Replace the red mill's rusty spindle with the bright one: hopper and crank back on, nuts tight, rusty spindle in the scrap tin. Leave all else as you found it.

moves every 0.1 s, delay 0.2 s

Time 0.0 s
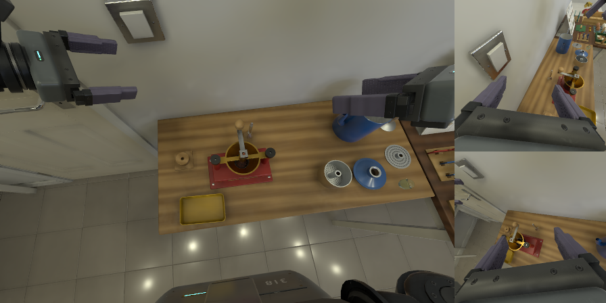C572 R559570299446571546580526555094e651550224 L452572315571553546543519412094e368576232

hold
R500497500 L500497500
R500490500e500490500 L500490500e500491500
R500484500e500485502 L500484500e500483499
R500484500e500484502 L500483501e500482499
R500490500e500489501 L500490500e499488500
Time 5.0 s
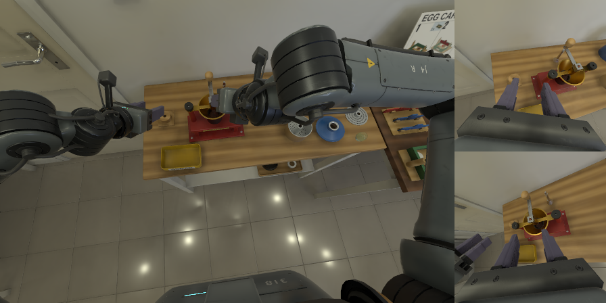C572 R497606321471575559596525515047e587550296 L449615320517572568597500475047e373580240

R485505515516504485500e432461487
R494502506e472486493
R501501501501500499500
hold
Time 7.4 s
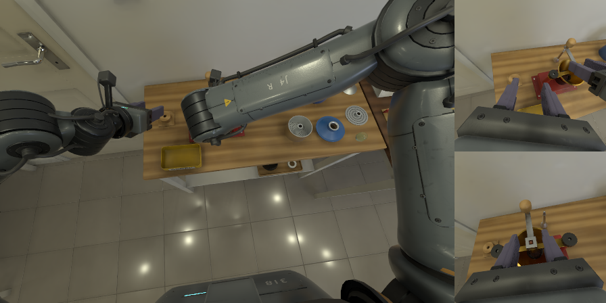C572 R490625337490564577599500513047e555537293 L448615320517572567597500475047e373580240

R500500500500500500467
hold
hold
hold
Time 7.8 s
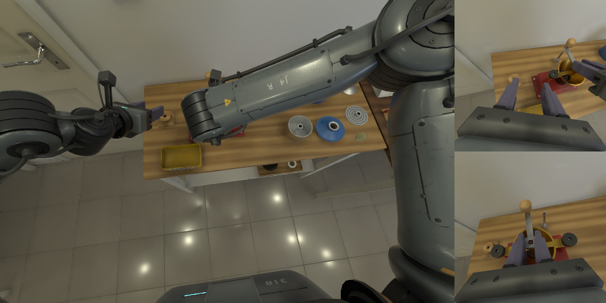C572 R490625337490564577599500513021e555537293 L448615320517572567597500475047e373580240

hold
hold
hold
hold
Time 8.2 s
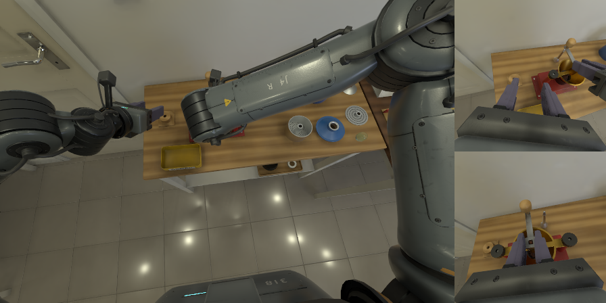C572 R490625337490564577599500513021e555537293 L448615320517572567597500475047e373580240

R501499501
hold
hold
R500500500
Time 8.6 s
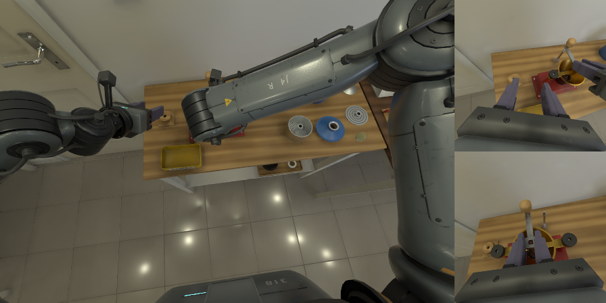C572 R490625337490564576599500513021e556537293 L448615320517572567597500475047e373580240

hold
R500499500
R500492500
R501484501
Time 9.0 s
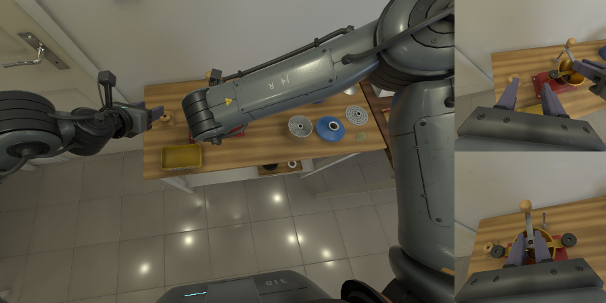C572 R490625337490564576599500513021e556537293 L448615320517572567597500475047e373580240

R507480503
R515482506
R529494512
R541509517e542503502
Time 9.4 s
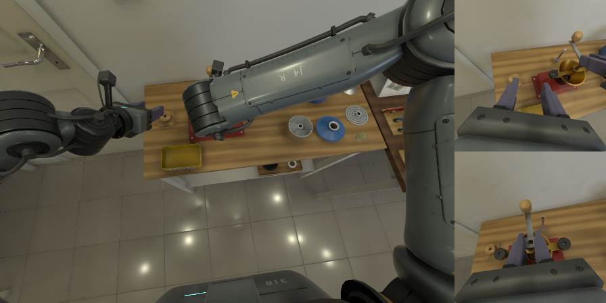C572 R493618338490564577599500513021e561532292 L448615320517572567597500475047e373580240

R546517519e546507501
R546519519e547509499
R546520518500499500500e550513496
R545520518500498500500e557525494 L500500500
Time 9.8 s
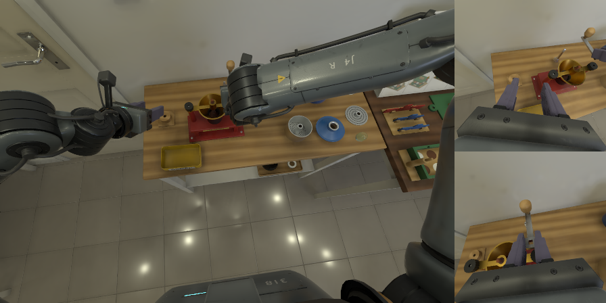C572 R513624347490564577599500513021e580535293 L448615320517572567597500475047e373580240

R542524517500497500500e561537491
R538531515500496500500e554542489
R526540510501496500500e537542491
R515547506501497500500e521542495
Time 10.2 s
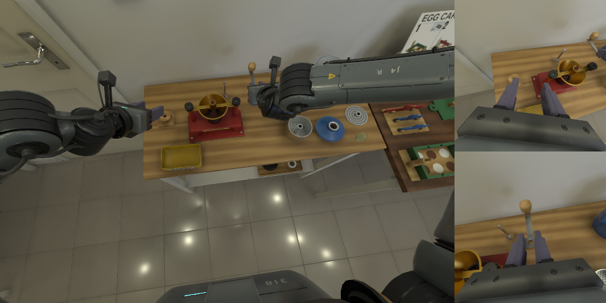C572 R531635354487564576599500517021e605549289 L448615320517572568597500475047e373580240

R505550503500497501500e512543498
R500549501500497501500e504538500
R499542499e497530501
R498534499e496528500
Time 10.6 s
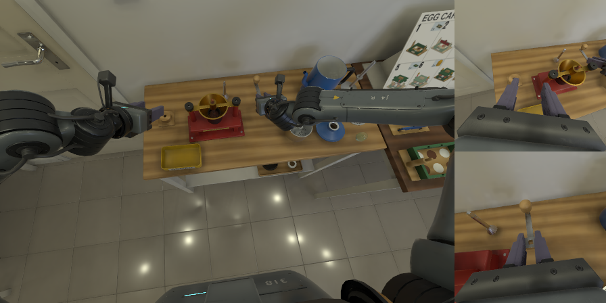C572 R536656356484564575598500521021e611567288 L448615320517572567597500475047e373580240

R498526500500499500500e496521500
R499519500e495513501
R499510500
hold
